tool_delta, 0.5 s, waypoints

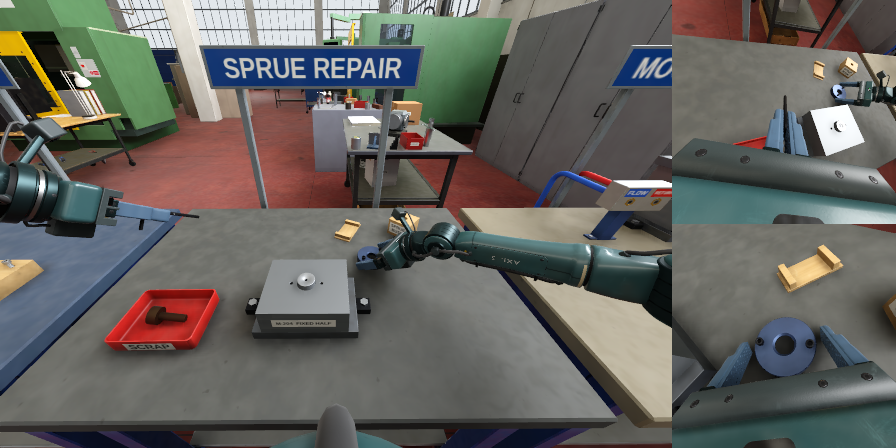R 101 427 468, -57 65 50, 65 -1 76, 96. L -305 204 325, 40 63 67, 90 -14 -40, 4. Base. Head 0 34. Camera 445, 0 57 82, 100 0 0

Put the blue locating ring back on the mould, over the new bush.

R500500500500500500460 L500500500500500500496 B500500500 E500500
